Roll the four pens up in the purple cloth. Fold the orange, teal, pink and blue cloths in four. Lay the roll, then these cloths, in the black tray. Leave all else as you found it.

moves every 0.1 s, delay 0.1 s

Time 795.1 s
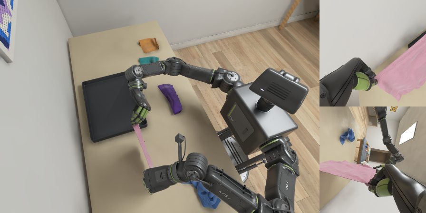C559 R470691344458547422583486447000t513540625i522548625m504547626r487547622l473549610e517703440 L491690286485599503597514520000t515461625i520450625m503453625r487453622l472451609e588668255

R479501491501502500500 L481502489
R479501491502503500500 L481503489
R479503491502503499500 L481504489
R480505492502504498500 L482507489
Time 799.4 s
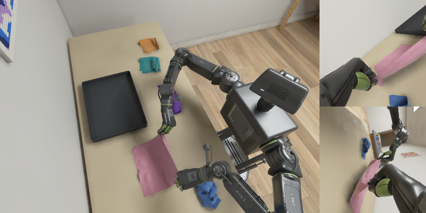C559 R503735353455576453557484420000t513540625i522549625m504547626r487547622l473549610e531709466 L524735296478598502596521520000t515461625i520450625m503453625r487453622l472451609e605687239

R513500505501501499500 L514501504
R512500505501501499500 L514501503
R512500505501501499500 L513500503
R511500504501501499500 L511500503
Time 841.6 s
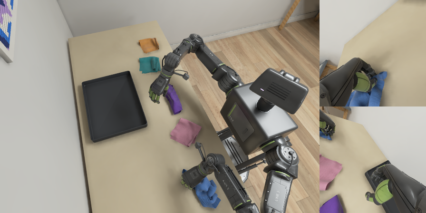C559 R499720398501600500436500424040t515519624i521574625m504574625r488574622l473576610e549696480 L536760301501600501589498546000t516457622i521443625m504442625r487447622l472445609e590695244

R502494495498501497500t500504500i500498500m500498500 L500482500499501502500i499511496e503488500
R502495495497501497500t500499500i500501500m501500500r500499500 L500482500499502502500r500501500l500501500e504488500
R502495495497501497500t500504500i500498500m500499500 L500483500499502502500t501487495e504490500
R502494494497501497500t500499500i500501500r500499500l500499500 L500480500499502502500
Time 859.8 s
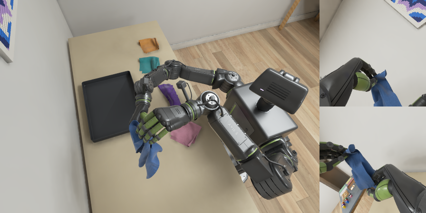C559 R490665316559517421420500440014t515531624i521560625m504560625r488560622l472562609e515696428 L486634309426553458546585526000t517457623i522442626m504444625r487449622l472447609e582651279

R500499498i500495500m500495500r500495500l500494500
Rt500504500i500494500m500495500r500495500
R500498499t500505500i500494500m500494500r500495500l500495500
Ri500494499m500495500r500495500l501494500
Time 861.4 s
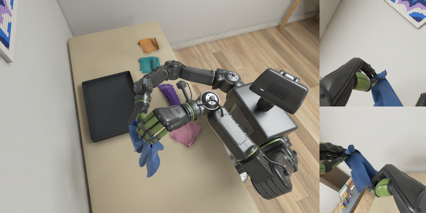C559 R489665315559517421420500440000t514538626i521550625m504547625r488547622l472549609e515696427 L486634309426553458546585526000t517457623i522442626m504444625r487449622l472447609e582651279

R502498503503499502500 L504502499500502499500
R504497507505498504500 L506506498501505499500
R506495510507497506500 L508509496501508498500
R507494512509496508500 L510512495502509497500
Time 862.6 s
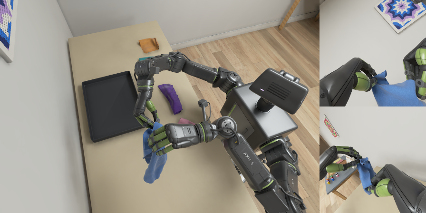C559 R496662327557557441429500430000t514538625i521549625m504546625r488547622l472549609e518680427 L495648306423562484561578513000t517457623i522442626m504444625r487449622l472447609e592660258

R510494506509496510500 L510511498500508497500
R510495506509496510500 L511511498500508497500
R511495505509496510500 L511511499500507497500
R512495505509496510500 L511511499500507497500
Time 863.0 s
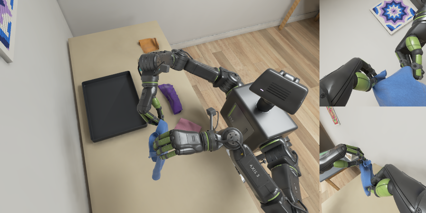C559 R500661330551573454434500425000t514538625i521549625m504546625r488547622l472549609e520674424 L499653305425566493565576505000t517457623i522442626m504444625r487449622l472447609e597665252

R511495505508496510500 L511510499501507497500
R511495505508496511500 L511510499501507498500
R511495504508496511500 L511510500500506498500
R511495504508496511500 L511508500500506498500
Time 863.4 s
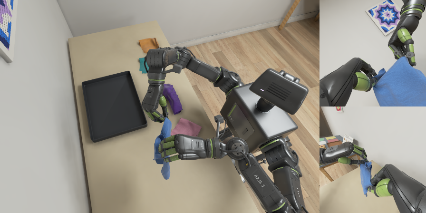C559 R504659333540586469439500421000t514538625i521550625m504546625r488547622l472549609e524666422 L504659305427569502569573498000t517457623i522442626m504444625r487449622l472447609e602670246

R510496503506496509500 L509506500500505498500
R507497503505497506500 L506505500500503498500
R504498502e504493500 L503503501
Re502496502
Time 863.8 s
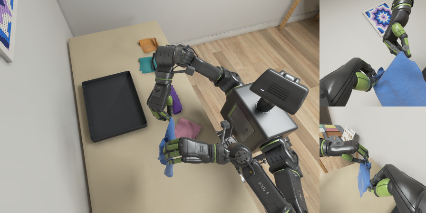C559 R507658334531593479443500418000t513538625i521550625m504546625r488547622l472549609e526663421 L508662305430571506571571494000t517457623i522442626m504444625r487449622l472447609e605672244

L501499501
hold
hold
hold
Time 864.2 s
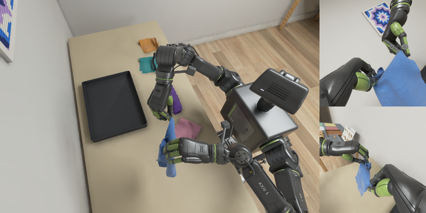C559 R507658334531593479443500418000t513538625i521550625m504546625r488547622l472549609e526662421 L508663305430571506571570494000t517457623i522442626m504444625r487449622l472447609e605672244

hold
R501499502
R501499503
hold
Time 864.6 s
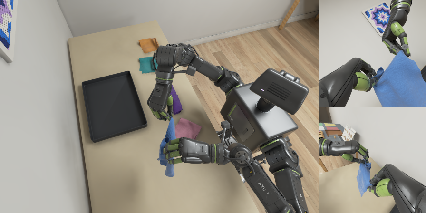C559 R507658334531593479443500418000t513538625i521550625m504546625r488547622l472549609e526662421 L508663305430571506571570494000t517457623i522442626m504444625r487449622l472447609e605672244

hold
hold
hold
hold
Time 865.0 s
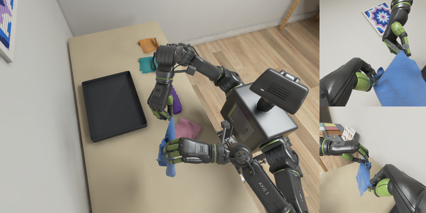C559 R507658334531593479443500418000t513539625i521550625m504546625r488547622l472549609e526663421 L508662305430571506571571494000t517457623i522442626m504444625r487449622l472447609e605672244

hold
hold
hold
hold
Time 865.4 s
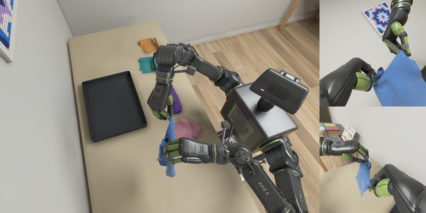C559 R507658334531593479443500418000t513539625i521550625m504546625r488547622l472549609e526663421 L508662305430571506571570494000t517457623i522442626m504444625r487449622l472447609e605672244

hold
hold
hold
hold
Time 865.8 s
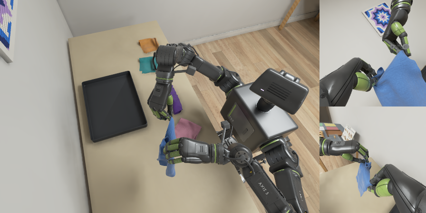C559 R507658334531593479443500418000t513539625i521550625m504546625r488547622l472549609e526663421 L508663305430571506571570494000t517457623i522442626m504444625r487449622l472447609e605672244

hold
hold
hold
hold
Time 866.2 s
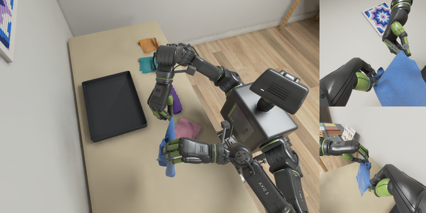C559 R508658334531593479443500418000t513539625i521550625m504546625r488547622l472549609e526663421 L508663305430571506571570494000t517457623i522442626m504444625r487449622l472447609e605672244

Lt500486494
Lt499491496i499510496m500504498r500499500l500499501
Lt498501500i499503499m500500499r500494500l500494501
L501500500t498508502i499499500m500497500r500492500l501493500
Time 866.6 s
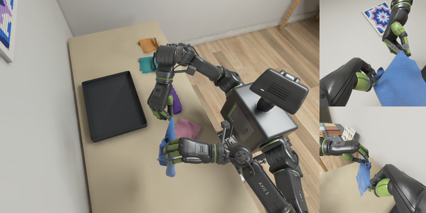C559 R508658334531593479443500418000t513539625i521550625m504546625r488547622l472549609e526663421 L508663305430571506571570494000t517457623i522442626m504444625r487449622l472447609e605672244

Lt498511502i499496500m500495500r500493499l500493500
L501500500t498511501i500495499r500493500l500494500
L502500499t499509500i500495500m500495500r500494500l500494500
L503500498500501499500t499506500i500494500m500495500r500493500l500492500
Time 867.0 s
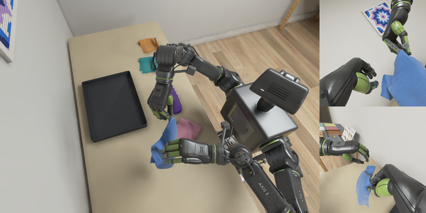C559 R507658335531593479443500418000t513539625i521550625m504546625r488547622l472549609e526663421 L508663304430571506571570494016t515469624i521438625m504438625r487438622l472437609e605673244

L504500497501502498500t500504500i500495500m500495500r500494500l500493500
L505500496502502498500t500503500i500496500m500495500r500495500l500495500
R501499501500500501500 L505501495502502497500t500503500i500497500l500497500
L506503493502503496500t500502500r500498500
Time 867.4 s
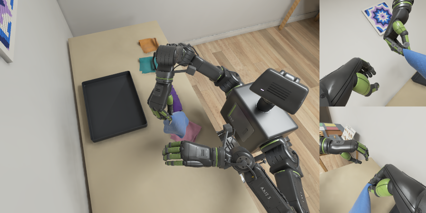C559 R508658335531593479443500418000t513539625i521550625m504546625r488547622l472549609e526663421 L509664303432573509573569493025t515473624i521433625m504433625r487432622l472430609e607673243

R501498501500500503500 L507505491503504495500e512504495
R503497501502500506500 L509509487505506492500
R505495502503500508500 L511512483507507490500
R505495502503500509500 L511514483508507490500
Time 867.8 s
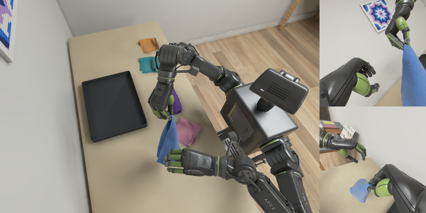C559 R508658335525595480443498418000t513539625i521550625m504546625r488547622l472549609e526662422 L512667298441579518579561492028t515475624i521432625m504432625r487431622l472429609e611676241

R505496502502501509500 L510515486507507490500
R504496502502501509500 L508516490508508489500
R503496503502500508500 L506517494508507489500
R503497502502500506500 L504517498509506490500
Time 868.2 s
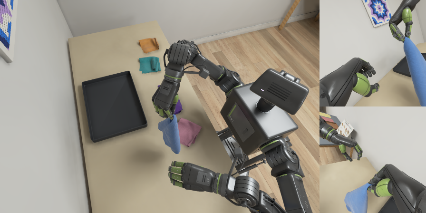C559 R509656335512598484442494419000t513539625i521550625m504546625r488547622l472549609e528659422 L517675293457584534587549489028t515475624i521432625m504432625r487431622l472429609e615682237

R504498502501500505500 L503517500509506490500
R504497502501500505500 L503518501509505490500
R503497502501500505500 L503519502509505490500
R503497501501500505500 L502518502510505490500
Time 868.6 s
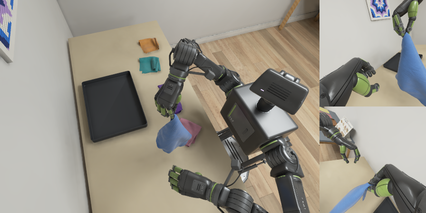C559 R510656336504599486443491418000t513539625i521550625m504546625r488547622l472549609e530657423 L519683293473583548592537488028t515475624i521432625m504432625r487431622l472429609e615687236

R503497501501501504500 L502518501510505490500e498507499
R503498502501501504500 L502519502510504490500
R503498502500500504500 L502519502510504490500
R502498502500500503500 L502520502510504490500
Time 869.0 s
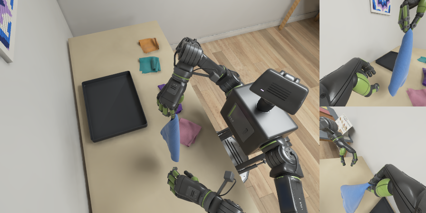C559 R510655336497599488443489419000t513539625i521550625m504546624r488547622l472549609e531656423 L520691294489578562596524486028t515475624i521432625m504432625r487431622l472429609e614690236

R502498501500500503500 L502520503511503490500
R502498501501500503500 L502520503511503490500
R503498501 L501520503511503490500
R502499501500501501500 L501520504511502491500
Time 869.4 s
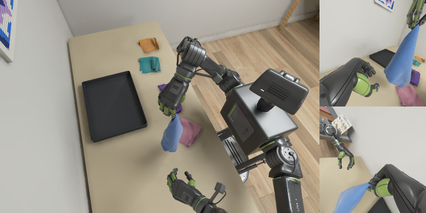C559 R511655336493599489443487419000t513539625i521550625m504546624r488547622l472549609e531655424 L521701295506565575598510484028t515475624i521432625m504432625r487431622l472429609e612697235

R501499501500501501500 L501520504510502491500
R501499502 L501517503508501492500
L500512503506501495500
R501499502 L500505503503500497500
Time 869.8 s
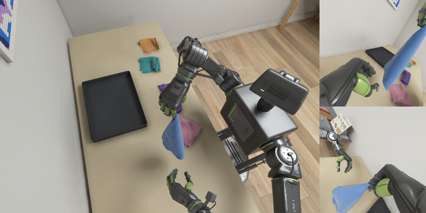C559 R511655336492599489443486419000t513539625i521550625m504546624r488547622l472549609e532655424 L522708296514555582598501482028t515475624i521432625m504432625r487431622l472429609e611701235

L501500502501500499500
hold
L501499501
hold
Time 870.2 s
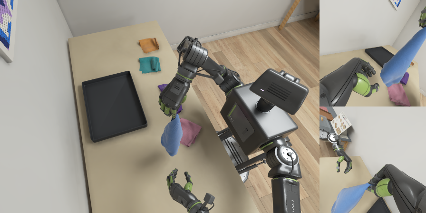C559 R511655336492599489443486419000t513539625i521550625m504546624r488547622l472549609e532655424 L522709296515553583598500482028t515475624i521432625m504432625r487431622l472429609e610702235

hold
hold
hold
hold
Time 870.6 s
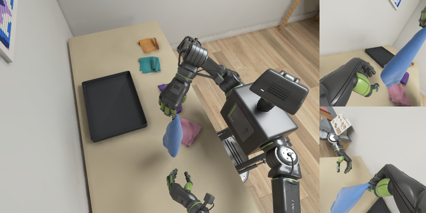C559 R511655336492599489443486419000t513539625i521550625m504546624r488547622l472549609e532655424 L522709296515553583598500482028t515475624i521432625m504432625r487431622l472429609e610702235

hold
hold
hold
hold
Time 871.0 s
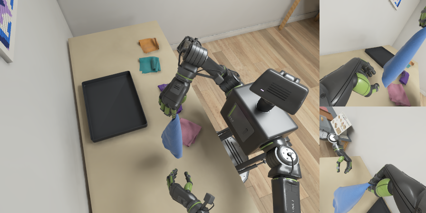C559 R511655336492599489443486419000t513539625i521550625m504546624r488547622l472549609e532655424 L522709296515553583598500482028t515475624i521432625m504432625r487431622l472429609e610702235

L500499502
hold
L500499502
hold
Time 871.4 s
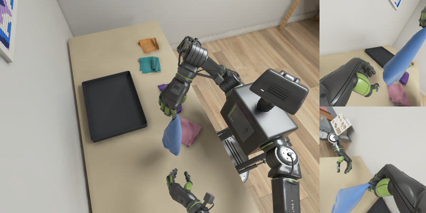C559 R511655336492599489443486419000t513539625i521550625m504546624r488547622l472549609e532655424 L522709297515553583598500482028t515475624i521432625m504432625r487431622l472429609e610702235

hold
hold
hold
hold
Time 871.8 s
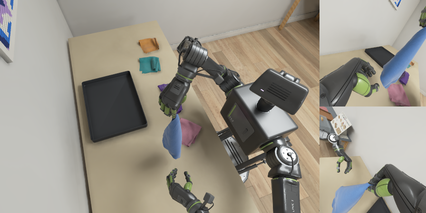C559 R511655336492599489443486419000t513539625i521550625m504546624r488547622l472549609e532655424 L522709297515553583598500482028t515475624i521432625m504432625r487431622l472429609e610702235

hold
hold
hold
hold
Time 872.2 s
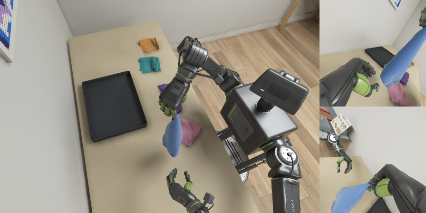C559 R511655336492599489443486419000t513539625i521550625m504546624r488547622l472549609e532655424 L522709297515553583598500482028t515475624i521432625m504432625r487431622l472429609e610702235

hold
hold
hold
hold
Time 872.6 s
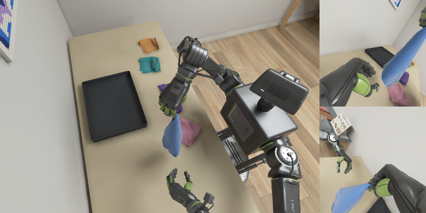C559 R511655336492599489443486419000t513539625i521550625m504546624r488547622l472549609e532655424 L522709297515553583598500482028t515475624i521432625m504432625r487431622l472429609e610702235

hold
hold
hold
hold
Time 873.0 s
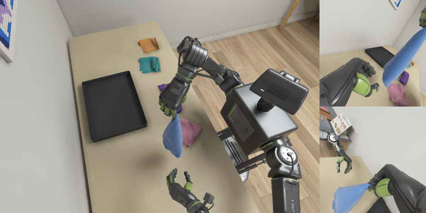C559 R511655336492599489443486419000t513539625i521550625m504546624r488547622l472549609e532655424 L522709297515553583598500482028t515475624i521432625m504432625r487431622l472429609e610702235

hold
hold
hold
hold
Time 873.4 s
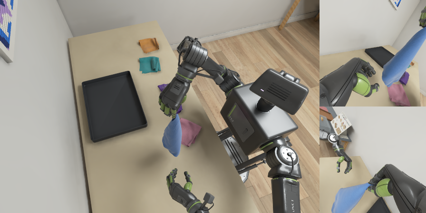C559 R511655336492599489443486419000t513539625i521550625m504546624r488547622l472549609e532655424 L522709297515553583598500482028t515475624i521432625m504432625r487431622l472429609e610702235

hold
hold
hold
hold
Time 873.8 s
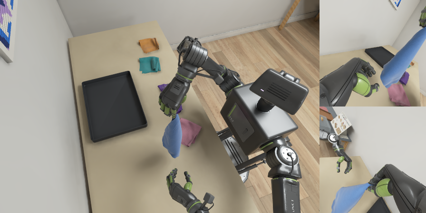C559 R511655336492599489443486419000t513539625i521550625m504546624r488547622l472549609e532655424 L522709297515553583598500482028t515475624i521432625m504432625r487431622l472429609e610702235

hold
hold
hold
hold
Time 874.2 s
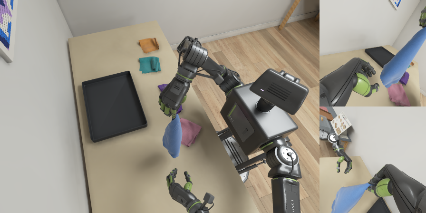C559 R511655336492599489443486419000t513539625i521550625m504546624r488547622l472549609e532655424 L522709297515553583598500482028t515475624i521432625m504432625r487431622l472429609e610702235

hold
hold
hold
hold
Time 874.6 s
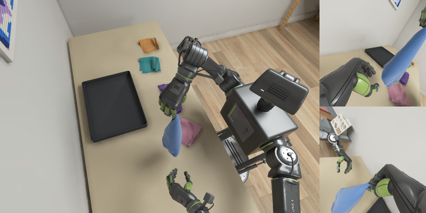C559 R511655336492599489443486419000t513539625i521550625m504546624r488547622l472549609e532655424 L522709297515553583598500482028t515475624i521432625m504432625r487431622l472429609e610702235

hold
hold
hold
hold
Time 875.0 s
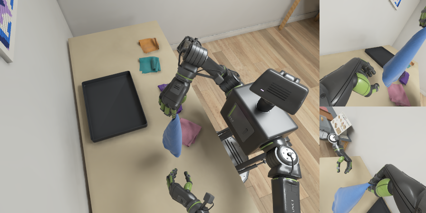C559 R511655336492599489443486419000t513539625i521550625m504546624r488547622l472549609e532655424 L522709297515553583598500482028t515475624i521432625m504432625r487431622l472429609e610702235

hold
R501499501500499501500
R501499502500497501500 L500499501499501500500
R501499503500493501500
R501500504500489501500 L499500502499502500500e497497501
